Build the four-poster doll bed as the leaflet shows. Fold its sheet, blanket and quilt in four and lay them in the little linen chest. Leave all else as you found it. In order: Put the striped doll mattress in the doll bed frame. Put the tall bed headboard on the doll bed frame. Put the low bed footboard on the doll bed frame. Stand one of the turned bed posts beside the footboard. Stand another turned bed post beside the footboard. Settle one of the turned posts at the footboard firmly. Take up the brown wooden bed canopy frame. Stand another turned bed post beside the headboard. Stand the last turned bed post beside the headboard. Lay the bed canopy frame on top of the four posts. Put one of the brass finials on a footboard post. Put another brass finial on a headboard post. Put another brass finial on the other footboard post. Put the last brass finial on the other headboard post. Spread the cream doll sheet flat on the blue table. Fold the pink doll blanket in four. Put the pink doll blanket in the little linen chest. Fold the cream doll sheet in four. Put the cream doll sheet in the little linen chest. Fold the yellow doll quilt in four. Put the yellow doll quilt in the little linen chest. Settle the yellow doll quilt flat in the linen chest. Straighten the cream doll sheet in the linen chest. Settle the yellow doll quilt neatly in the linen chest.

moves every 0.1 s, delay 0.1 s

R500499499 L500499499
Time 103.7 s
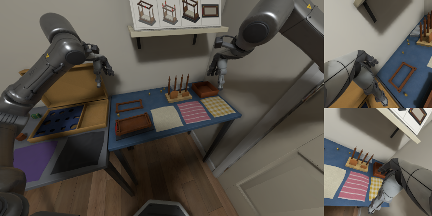C543 R557561357500600500508500600104t509490633i525612635m507613635r489613631e628542297 L430569376500600500492500400104t509510633i525388635m507387635r489387631e371570306 E504543

E497490
E490464
E481432
E474407
E472401
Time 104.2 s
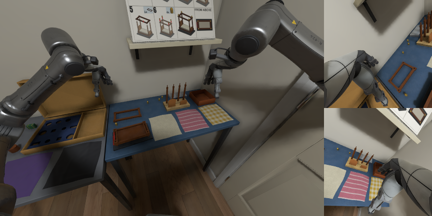C535 R551565358500600500504500600104t509490633i525612635m507613635r489613631e625546302 L424573372500600500496500400104t509510633i525388635m507387635r489387631e367574300 E502534

E477417
hold
hold
hold
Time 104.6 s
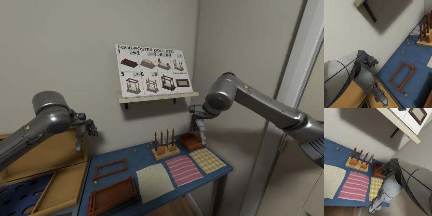C516 R539572363500600500495500600104t509490633i525612635m507613635r489613631e618553313 L411580364500600500505500400104t509510633i525388635m507387635r489387631e361581288 E496515

hold
hold
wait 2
E500506
E500527
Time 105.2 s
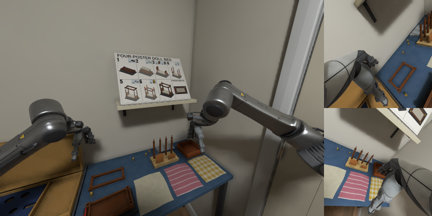C515 R538572363500600500494500600104t509490633i525612635m507613635r489613631e617553314 L411580364500600500506500400104t509510633i525388635m507387635r489387631e361581287 E496514

E500559
E500589
E500605
E500598
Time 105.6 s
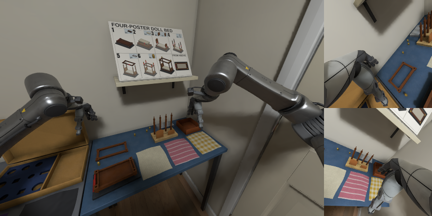C532 R538566363500600500494500600104t509490633i525612635m507613635r489613631e617547313 L411574364500600500506500400104t509510633i525388635m507387635r489387631e361575287 E496531

E500571
hold
hold
hold
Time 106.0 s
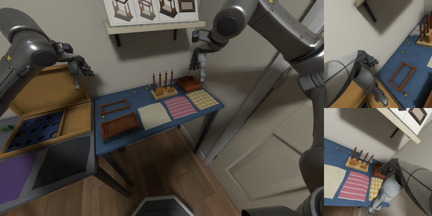C546 R538561364500600500494500600104t509490633i525612635m507613635r489613631e617542315 L411569365500600500506500400104t509510633i525388635m507387635r489387631e361570288 E496545

hold
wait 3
R501497499 L501497499
R501492499e500494501 L501491499e501493501
R501484499e500486501 L501484499e501486501
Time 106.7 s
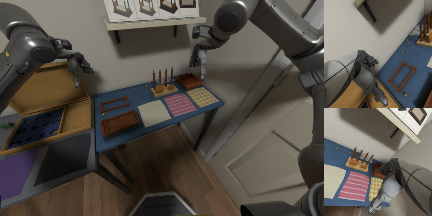C546 R539560364500600500494500600104t509490633i525612635m507613635r489613631e617541315 L411568365500600500506500400104t509510633i525388635m507387635r489387631e361568289 E496545

R500478498e499479501 L500477498e501479500
R500473498e499476501 L500473498e501476502
R500468499e498473501 L500468499e501472503
R500473499e498476501 L501473499e501476503
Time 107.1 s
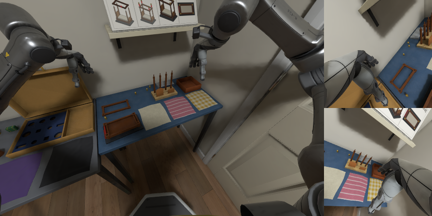C546 R538560364500600500494500600104t509490633i525612635m507613635r489613631e617540315 L411568365500600500506500400104t509510633i525388635m507387635r489387631e361568289 E496545

R500478499e499481501 L500478499e501480502
R501482499e499484501 L500482499e501483501
R501480499e499482501 L500479499e501482501
R501479499e499481501 L501478499e501481502
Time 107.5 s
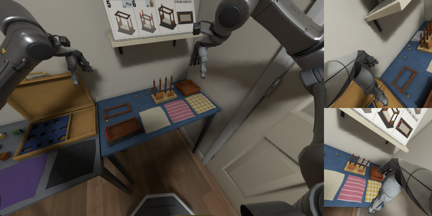C546 R539559364500600500494500600104t509490633i525612635m507613635r489613631e617539315 L411566365500600500506500400104t509510633i525388635m507387635r489387631e361567289 E496545

R500481498e499483501 L501481499e501483501
R500481498e499483501 L500481499e501482501
R500481499e499482501 L500481499e501482501
R500480499e499482501 L500480499e501482501
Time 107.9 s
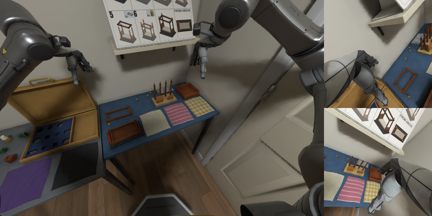C546 R538559364500600500494500600104t509490633i525612635m507613635r489613631e617539315 L411566365500600500506500400104t509510633i525388635m507387635r489387631e361567289 E496545

R501480499e499482501 L501480498e501482501
R501482499e500482501 L501481498e501482501
R501487499e501486500 L501487499e501486500
L500494499
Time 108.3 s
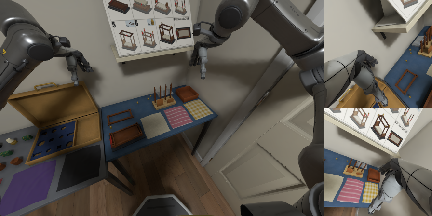C546 R539560364500600500494500600104t509490633i525612635m507613635r489613631e617540314 L411567365500600500506500400104t509510633i525388635m507387635r489387631e361568288 E496545

hold
hold
R500498499 L501498499
hold
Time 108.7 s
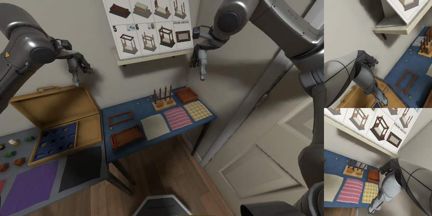C546 R539561364500600500494500600104t509490633i525612635m507613635r489613631e618541314 L411568365500600500506500400104t509510633i525388635m507387635r489387631e361569288 E496545

hold
R498500497500500502500
R493502496498500505500
R485505493495499510500e499508502
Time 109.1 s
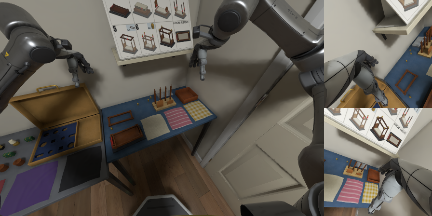C546 R538561363498600500494500600104t509490633i525612635m507613635r489613631e617542315 L411568365500600500506500400104t509510633i525388635m507387635r489387631e361569288 E496545

R477507489492499516500e501512501
R470506484489500523500e502516500
R464504480485502528500e501522501
R459499476481504533500e499526502
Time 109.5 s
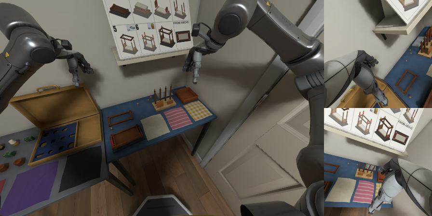C546 R526563358474596487493511599104t509490633i525612635m507613635r489613631e618548315 L411568365500600500506500400104t509510633i525388635m507387635r489387631e361569288 E496545

R457492474475506539500e500532500
R458481474469508544500e502533497
R463468478462510547500e503537495
R472455485454513550500e503541493
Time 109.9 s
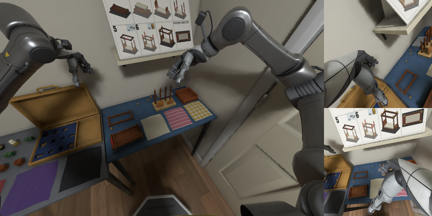C546 R507558348428559463487541590104t509490633i525612635m507613635r489613631e619560314 L411569365500600500506500400104t509510633i525388635m507387635r489387631e361569288 E496545

R486446499446515552500e502546491
R504442517439517553500e503549487
R524444537432517554500e502549484
R542453552427515555500e502548481
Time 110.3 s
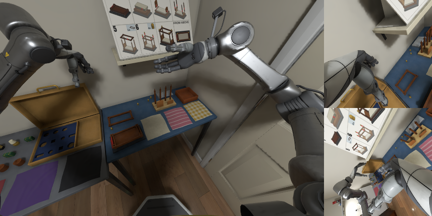C546 R502532350409468473458577548104t509490633i525612635m506613635r489613631e620577309 L411568365500600500506500400104t509510633i525388635m507387635r489387631e361569288 E496545

R552465558425511554500e502541481
R548475547427505549500e504528484
R533481527430498544500e505513489
R514487506433491539500e506500494
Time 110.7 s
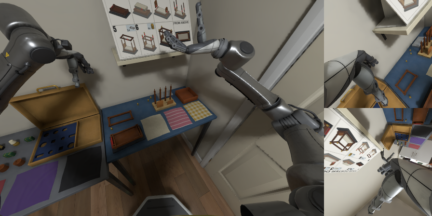C546 R522517374454425547412545486104t509490633i525612635m507613635r489613631e622587303 L411568365500600500506500400104t509510633i525388635m507387635r489387631e361569288 E496545

R497499492434488533500
R485518485433487526500
R481536482433489520500e506486499
R482555484436494513500e503494499
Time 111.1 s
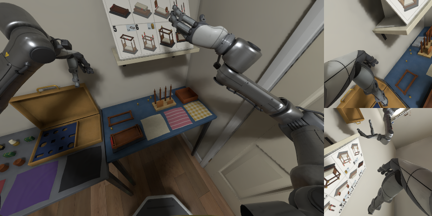C546 R521521374467477591411474461104t509490633i525612635m506613635r489613631e626582301 L411568365500600500506500400104t509510633i525388635m507387635r489387631e361569288 E496545

R488571490443501504500e499503500
R495582495450505495500e495510501
R500587494457505488500e492516501
R502585487462502484500e490519501
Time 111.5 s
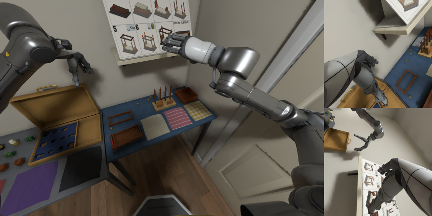C546 R517554370469546583413451494104t509490633i525612635m507613635r489613631e624586301 L411568365500600500506500400104t509510633i525388635m507387635r489387631e361569288 E496545

R503580478466499482500e489519501
R504572469470495481500e489518501
R505561464474493482500e489516501
R505551462477491484500e490515501
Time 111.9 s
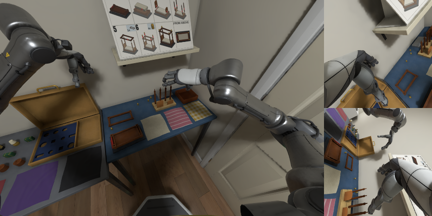C546 R519588359483583553404475509104t509490633i525612635m507613635r489613631e620595300 L411569365500600500506500400104t509510633i525388635m507387635r489387631e361569288 E496545

R506540464481490486500e490513501
R506531467484491488500e492510501
R506522473488492490500e493507502
R505515479491494493500e494505502
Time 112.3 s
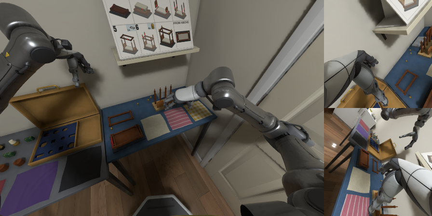C546 R521605344495596528400494500104t509490633i525612635m507613635r489613631e618599300 L411568365500600500506500400104t509510633i525388635m507387635r489387631e361569288 E496545

R503508486494496495500e496504502
R502503493497498498500
R501500498499499499500
hold
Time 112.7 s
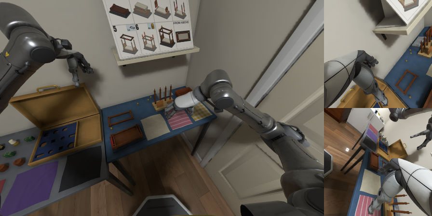C546 R522608339499598521400500495104t509490633i525612635m506613635r489613631e617600300 L411568365500600500506500400104t509510633i525388635m507387635r489387631e361569288 E496545

R500499499
hold
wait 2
R501499498
hold
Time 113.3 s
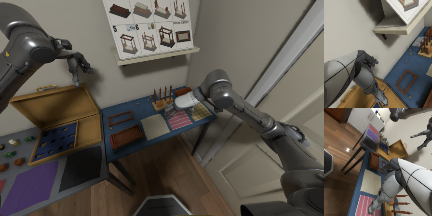C546 R522608339499598521400500494104t509490633i525612635m506613635r489613631e617600300 L411568365500600500506500400104t509510633i525388635m507387635r489387631e361569288 E496545

hold
R500499499
hold
B501500501
B505500509
B512500525
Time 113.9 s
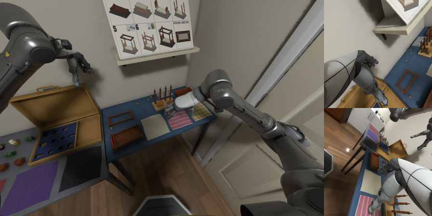C546 R522608339499598521400500494104t509490633i525612635m506613635r489613631e616600302 L411568365500600500506500400104t509510633i525388635m507387635r489387631e361569288 E496545

B520501542
B528501557
B533502566
B536502571
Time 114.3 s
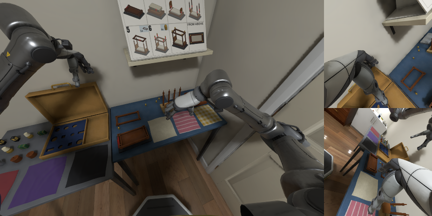C546 R522608340499598521400500494104t509490633i525612635m506613635r489613631e614600306 L411568366500600500506500400104t509510633i525388635m507387635r489387631e359569287 E496545

B534502569
B531502563
B524502551
R501498497 B517501535
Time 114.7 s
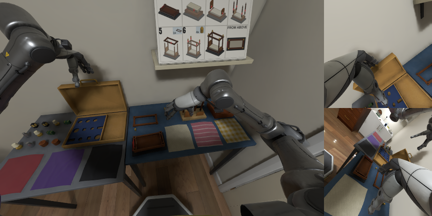C546 R522608339499598521400500494104t509490633i525612635m506613635r489613631e615600303 L411568365500600500506500400104t509510633i525388635m507387635r489387631e360569286 E496545

B508500516
hold
hold
hold
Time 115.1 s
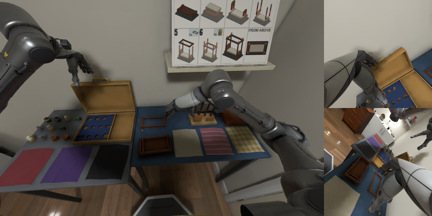C546 R522608339499598521400500494104t509490633i525612635m506613635r489613631e617600300 L411568365500600500506500400104t509510633i525388635m507387635r489387631e361569288 E496545

hold
hold
hold
hold
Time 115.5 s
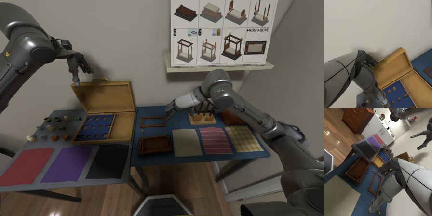C546 R522608339499598521400500494104t509490633i525612635m506613635r489613631e617600300 L411568365500600500506500400104t509510633i525388635m507387635r489387631e361569288 E496545

hold
Rt500499500i500502500
Rt499493498i500509496m500505498r500502499
Rt498483491i500515491m500514491r500510495
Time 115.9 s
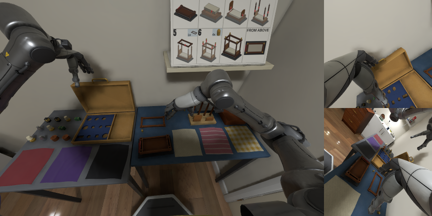C546 R522608339499598521400500494104t509489633i525613635m506613635r489613631e617600300 L411568365500600500506500400104t509510633i525388635m507387635r489387631e361569288 E496545

Rt497476485i500524483m500522484r500520487
Rt498480486i500521482m500520483r500525481
Rt499488490i500513487r500516486
Ri500507492m500509492
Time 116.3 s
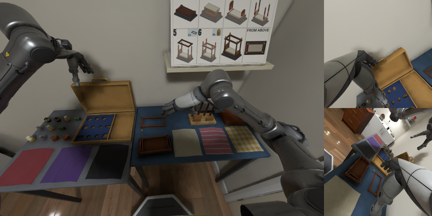C546 R522608339499598521400500494104t506464618i525638617m507636618r489637615e617600300 L411568365500600500506500400104t509510633i525388635m507387635r489387631e361569288 E496545

Ri500503497m500505496r500504495
hold
R501503500r500502498
R501511503
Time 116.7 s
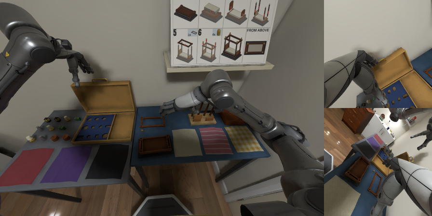C546 R522608339499598521400500494104t506461615i525642612m507642612r488643608e617600300 L411568365500600500506500400104t509510633i525388635m507387635r489387631e361569288 E496545

R501519507499500500500i500499501m500499501r500499501
R501527510
R501532512499500500500i500498502m500499502r500499501
R501535514499500500500i500499501m500499501
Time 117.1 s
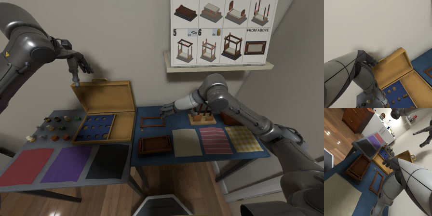C546 R523617342499598520400500494104t506461615i525642613m507642613r489642609e616605297 L411568365500600500506500400104t509510633i525388635m507387635r489387631e361569288 E496545

R501535517499501500500t500499500i500498501m500498501r500499502
R500533522499501500500t500499500m500499501
R500527528499500500500t500501501m499500500r500498502
R499519534499500500500t499505503i500498502m500499500e483504512
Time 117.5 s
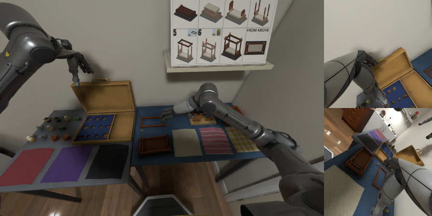C546 R523631351499599517400500495104t506461616i525639614m507640615r489641611e613609297 L411568365500600500506500400104t509510633i525388635m507387635r489387631e361569288 E496545

R499513538499500500500t500500499i500499501m500499501
R499508540t500501500i500499501m500498502
R499505541500500500500t499504503i500497503m500497503r500499501
R499504541499500500500t500501500i500500501m500499501
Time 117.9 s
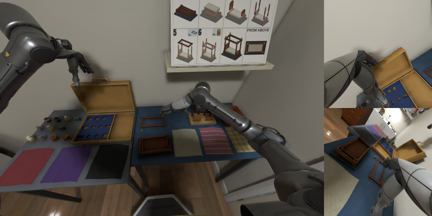C546 R523637366499599515400500495104t506463616i525638616m506639616r489640612e606608304 L411568365500600500506500400104t509510633i525388635m507387635r489387631e361569288 E496545

R499503540t500501500i500501500r500499501
R499503540t500499498i500501499
R501503540500501500500t500499500i500499501m500499501r500499501
R506503539499501500500t500499499r500499501
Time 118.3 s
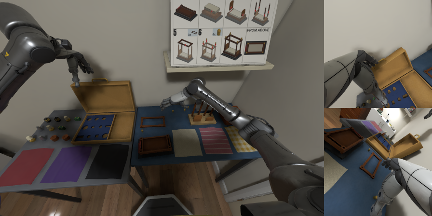C546 R522639383499599513400500494104t506466618i525638617m506638617r489639613e597603313 L411568365500600500506500400104t509510633i525388635m507387635r489387631e361569288 E496545

R516503535
R527502526
R537500515
R542499507
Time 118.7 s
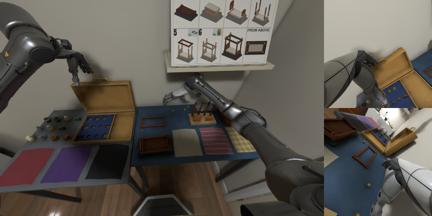C546 R530641396499599512400500495104t506465618i525637618m506637618r489638614e595598317 L411568365500600500506500400104t509510633i525388635m507387635r489387631e361569288 E496545

R543499503
R542499502 L501499499
R542499501t500499500i500499500m500500501r500499501
R542499501t500499500
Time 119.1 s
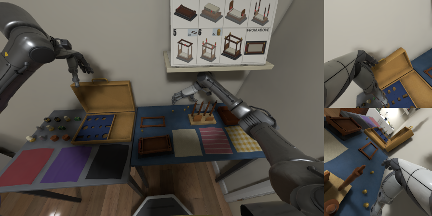C546 R547641398499599512400500495104t506465618i525637618m506637618r489638614e602596314 L411568365500600500506500400104t509510633i525388635m507387635r489387631e361569288 E496545

R542499502t500501500
R542499502t500501500
R542499502
R542499502
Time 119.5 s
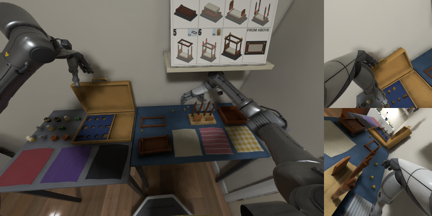C546 R564641399499599512400500495104t506466618i525636618m506637619r489637615e607593312 L411568365500600500506500400104t509510633i525388635m507387635r489387631e361569288 E496545

R542499501
R541501501
R535506501
R522514501
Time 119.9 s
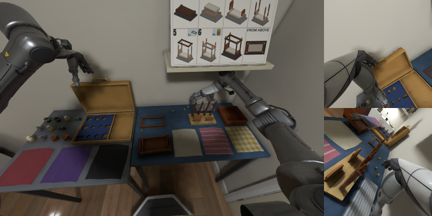C546 R581641399499599512400500495104t506466618i525636618m506637619r489637615e610590312 L411568365500600500506500400104t509510633i525388635m507387635r489387631e361569288 E496545

R510520499
R503519499
R501512499
hold
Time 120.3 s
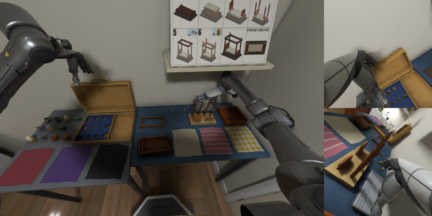C546 R585649400499599512400500495104t506466618i525636618m506637619r489637615e608592312 L411568365500600500506500400104t509510633i525388635m507387635r489387631e361569288 E496545

hold
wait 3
R499499499
hold
hold
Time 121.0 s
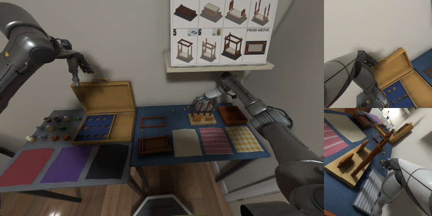C546 R585650400499599512400500495104t506466618i525636618m506637619r489637615e608592312 L411568365500600500506500400104t509510633i525388635m507387635r489387631e361569288 E496545

hold
R499505498i500501499m500499500r500499501
R499511497t500504503i500499501m500498501r500497502
R500515497t500502501i500500501r500498501
R501514498t500502503i500496504m500497503r500498502
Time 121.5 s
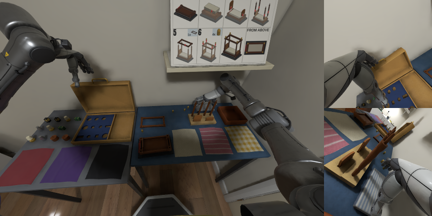C546 R585653400499599512400500495104t506468620i525636618m506635619r489634616e607594312 L411568365500600500506500400104t509510633i525388635m507387635r489387631e361569288 E496545

R500512498500499500500t499505503i500497501m500498501
R499510498t500500501i500499501m500499501
R499506498t500499500i500500501m500499501
hold
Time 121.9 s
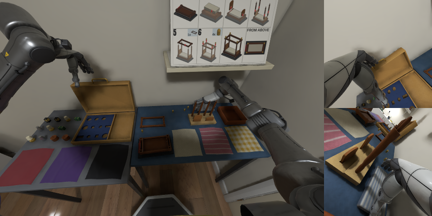C546 R585658399499599512400500494104t506469621i525634620m506633621r489633618e605595313 L411568365500600500506500400104t509510633i525388635m507387635r489387631e361569288 E496545

hold
hold
R500499499i500497502m500498501r500498502
Ri500494505m500495504r500494505
Ri500491507m500492507r500491507
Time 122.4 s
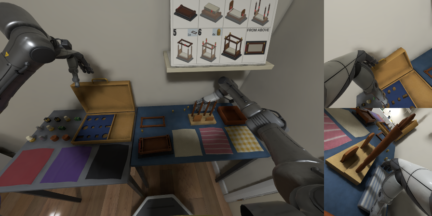C546 R585658399499599512400500494104t506468621i524630624m506630624r489631620e605595313 L411568365500600500506500400104t509510633i525388635m507387635r489387631e361569288 E496545

Ri500489507m500490507r500490507
Ri500495503m500493505
Rt500505503i500498500m500502498
Rt500509506i500498500m500503497
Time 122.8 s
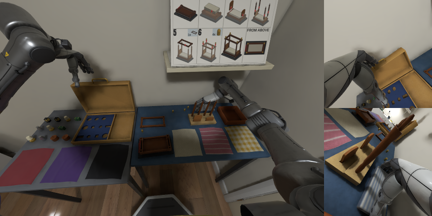C546 R585658400499599512400500494104t506468621i524624628m506623629r489622627e605595313 L411568365500600500506500400104t509510633i525388635m507387635r489387631e361569288 E496545

Rt500510506i500497501m500501498r500498501
Rt499508505i500496502m500499500r500497501
Rt499507504i500494503m500497501r500495501
Rt499506503i500492503r500494502
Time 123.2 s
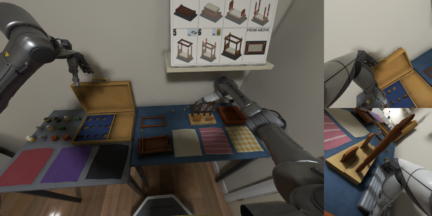C546 R585658400499599512400500494104t507472625i525625627m506625627r489624626e605595313 L411568365500600500506500400104t509510633i525388635m507387635r489387631e361569288 E496545

Rt498507503
Rt498507503r500495502
Rt498508504
Rt498507503
Rt498506503
Rt498506502r500494502
